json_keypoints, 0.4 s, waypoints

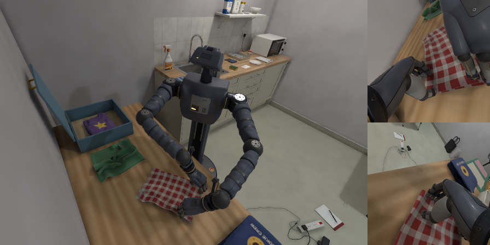R 516 126 836, 0 -5 -100, 3 100 -5, 37, tips 15 21 124, 21 73 126, 4 73 126, -12 73 121, -28 75 109. L 665 126 837, 0 -5 -100, -17 98 -5, 37, tips 15 -21 124, 21 -73 126, 4 -72 125, -12 -73 122, -28 -75 109. Base. Camera 1068 160 1690, -76 -20 -62, -32 94 9
{"right": {"points": [516.1, 132.0, 956.0, 515.3, 97.3, 837.7, 517.1, 153.8, 834.7], "thumb": [14.7, 21.0, 124.4], "index": [21.1, 72.7, 125.6], "middle": [3.7, 72.6, 125.5], "ring": [-12.3, 73.3, 121.4], "little": [-27.5, 75.1, 109.3]}, "left": {"points": [664.7, 132.5, 956.9, 660.3, 154.0, 835.6, 670.1, 98.1, 838.6], "thumb": [15.0, -20.8, 124.4], "index": [21.3, -72.7, 125.8], "middle": [3.7, -72.5, 125.0], "ring": [-12.3, -72.9, 122.0], "little": [-27.5, -74.9, 108.8]}, "base": [0.0, 0.0, 0.000]}

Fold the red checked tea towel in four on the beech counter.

{"right": {"points": [516.6, 126.0, 938.2, 515.9, 95.6, 818.7, 517.7, 151.7, 817.7], "thumb": [14.5, 21.5, 124.3], "index": [21.0, 72.7, 125.6], "middle": [3.8, 72.2, 125.5], "ring": [-12.2, 72.9, 121.4], "little": [-27.4, 75.0, 109.2]}, "left": {"points": [666.0, 128.6, 940.9, 661.4, 150.0, 819.6, 671.5, 94.5, 822.6], "thumb": [15.1, -21.2, 124.4], "index": [21.3, -72.3, 125.8], "middle": [3.8, -72.0, 125.0], "ring": [-12.3, -72.4, 121.9], "little": [-27.5, -74.6, 108.8]}, "base": [-0.6, 0.0, 0.000]}
